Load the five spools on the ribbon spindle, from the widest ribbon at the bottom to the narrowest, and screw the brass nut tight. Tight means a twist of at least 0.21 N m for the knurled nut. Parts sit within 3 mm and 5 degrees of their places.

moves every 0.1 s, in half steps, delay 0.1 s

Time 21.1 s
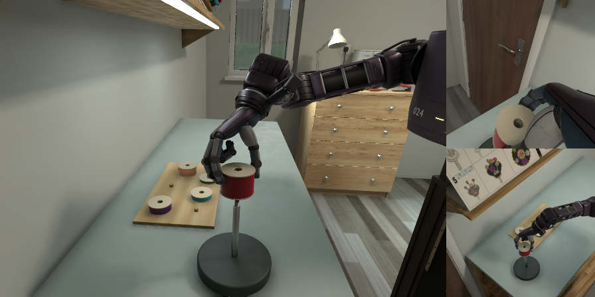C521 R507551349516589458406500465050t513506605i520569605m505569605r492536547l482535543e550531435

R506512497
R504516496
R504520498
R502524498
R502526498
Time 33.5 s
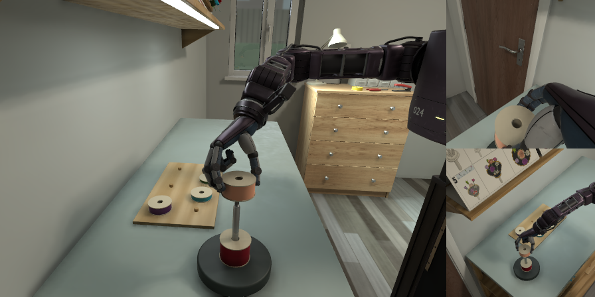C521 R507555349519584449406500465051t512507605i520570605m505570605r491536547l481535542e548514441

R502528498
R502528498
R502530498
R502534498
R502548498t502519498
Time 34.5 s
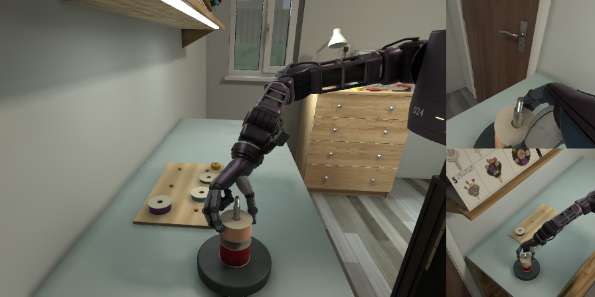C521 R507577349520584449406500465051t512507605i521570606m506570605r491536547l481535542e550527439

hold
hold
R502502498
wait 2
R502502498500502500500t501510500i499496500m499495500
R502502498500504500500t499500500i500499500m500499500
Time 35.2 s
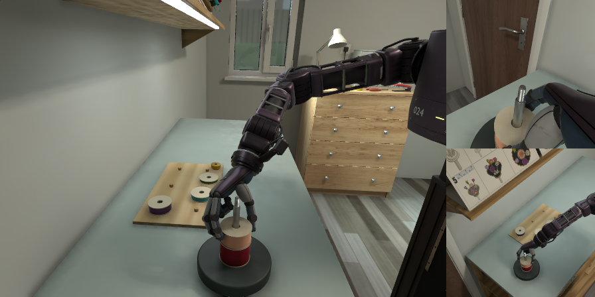C521 R507579349519584449406500465051t512506605i521570606m506570605r491536547l481535542e550528438

R502502498500506500500t500498500i500502500m500502500
R502500498500508500500t500496500i500504500m500504500
R504492498500508500500t500490500i500511500m500512500r500500501l500500501
R504476498500508500500t500489500i499512500m500512500r500499505l501498504
R504452500500512500500t500494500r500499504l500499503
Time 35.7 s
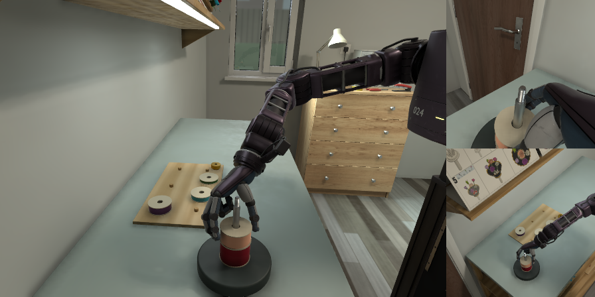C521 R507577349516584448404500471073t512496605i521581606m506581606r491535548l481535544e550528439

R504428500500516500500l501498504
R502404500500522502500t501501500r501498503l500500503e489450505
R500400502502526502500i500499500e490442501
R479426522500530500500r500499503l500500501
R454468547500532500500r500501503l501499502
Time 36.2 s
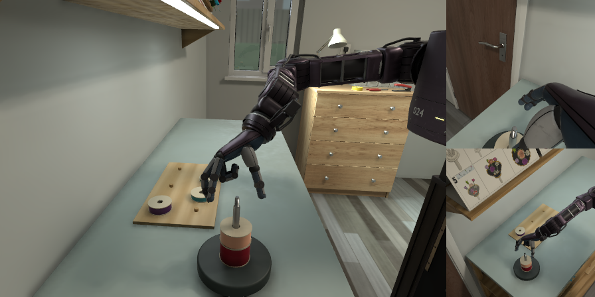C521 R506557350505584446400500490076t513495605i520583606m506584605r492533553l482534548e548518441

R434510565500532500500
R427532572500530500500
R427542572500530500500
R429544573500530500500
R428544570502528500500
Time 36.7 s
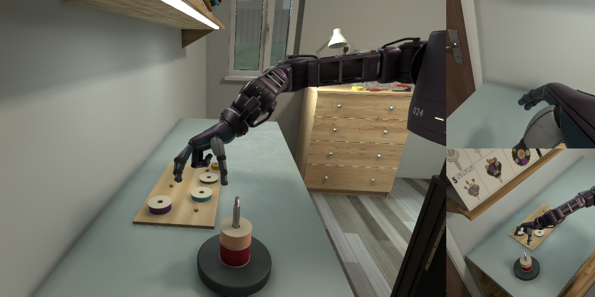C521 R487564368491584446401500517076t513495605i520583606m506584605r492534556l482533550e549521446

R427544572502528500500
R427542572500528502500
R430544571500528502500
R434552563500530502500
R446560550500528500500
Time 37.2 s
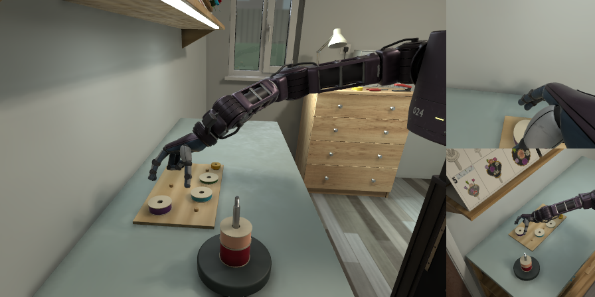C521 R468576387478584450409501540076t513495605i520583606m506584605r492534556l482533550e550527443

R466554530502524500500
R486542513502518502500
R498524502
hold
hold
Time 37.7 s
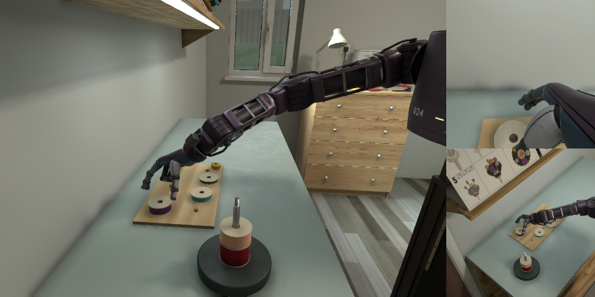C521 R463585391472584453414500552076t513495605i520583606m506584605r492534556l482533550e551532437

hold
R502512496500502500500
R502524496
R502530496
R502530496
R502526498
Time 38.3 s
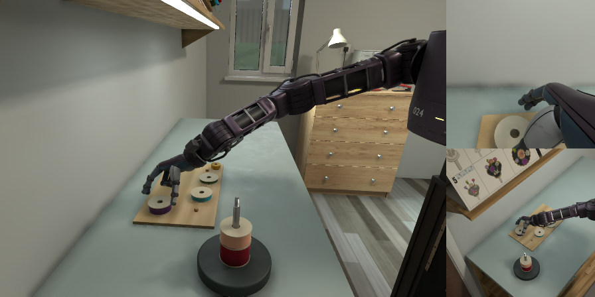C521 R463590391471584453415500552076t513495605i520583606m506584605r492534556l482533550e552535433

R504522498
R504512498
R502504498
hold
hold
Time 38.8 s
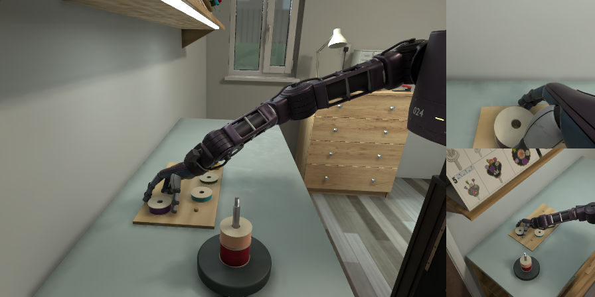C521 R464593391471584453415500552076t513495605i520583606m506584605r492534556l482533550e552536431

Rt500505500i500496500m500495500
hold
Rt500504500
Rt500504500i500497500m499495500
Rt500505500i500497500m499495500
Ri500497500m500495500
Rt500504500i500497500m500495500
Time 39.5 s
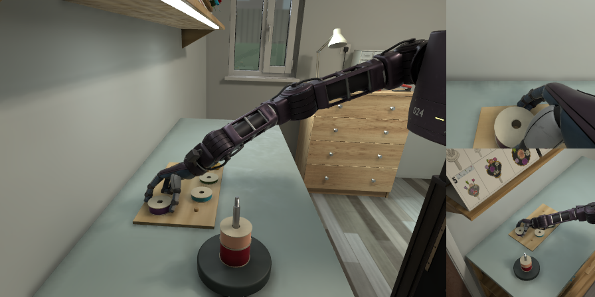C521 R464593391471584453415500552061t513503605i520577606m505577605r492534556l482533550e552536431

Rt500504500i500497500m500495500
Rt500504500i500497500m500495500
Rt500501500i500497500m500495500
Rt500499500i500497500m499500500
Ri500497500
Ri500497500
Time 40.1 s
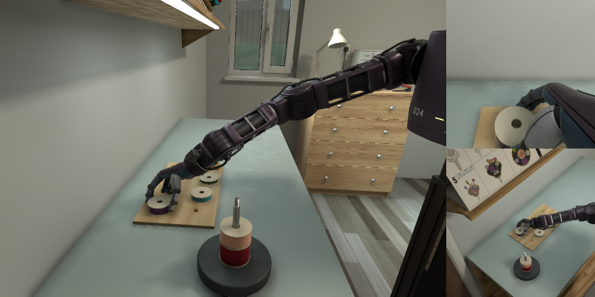C521 R464593391471584453415500552055t513504605i520572606m505573605r492534556l482533550e552536431

Rt500501500i500501500m500499500
Rt500508500i500498500m500496500r500500499l500500499
Rt500516499i499495499m500493499r500500497l500500498
R502496498t501519498i499491499m500490498
R502476498l501500498
R504450496500498500500t501519498i499489499m500489498r500500498l501500498
R514426487500494500500r500500498
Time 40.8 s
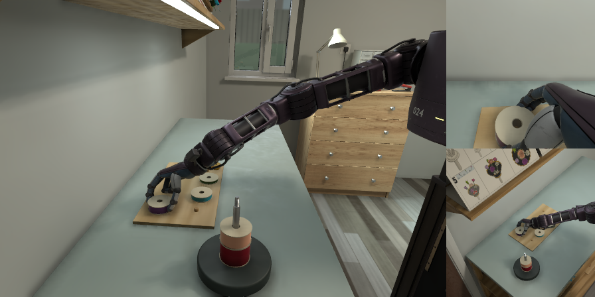C521 R463591391471584453415500552052t513507604i520571605m505572605r492534553l483533548e552534434

R527414477500488500500r500500498l500500498
R541420462500476500500r499500498l500500498
R550428449500466500500
R557438442500460498500r500500498l500501498
R561440439500458498500
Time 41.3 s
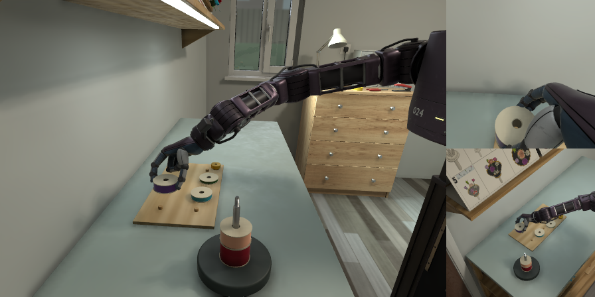C521 R472572383480584449407500536051t513507605i520571605m505571605r492534550l482533545e550525445

R566440437500458500500
R563442439500460500500r500501499l500501499
R564442437500460500500
R564446435500460500500
R566456433500458500500
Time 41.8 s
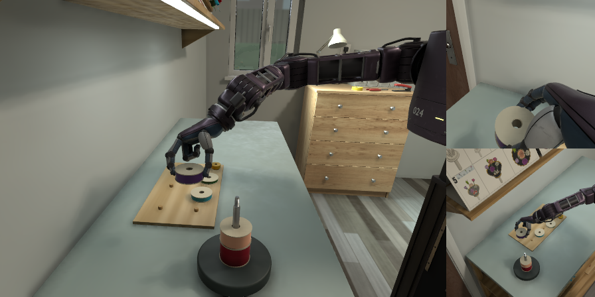C521 R488558368498584446400500503051t513507605i520571605m505571605r492534548l482534543e549517448

R568470431500458500500r499501499l500501500
R566488433500462498500
R561502439498466498500
R550508451498472500500
R536508466500480500500
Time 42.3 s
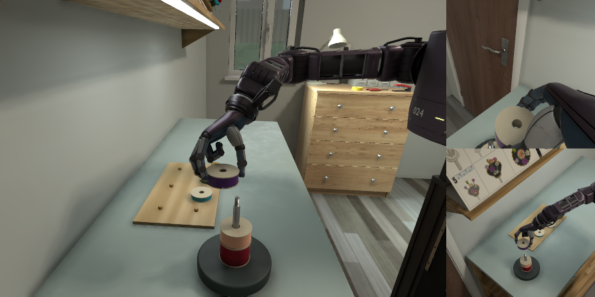C521 R504554352516584448404500470051t513507605i520571605m505571605r491535547l482535543e548515443

R520504482
hold
hold
hold
R502504498
R504508496
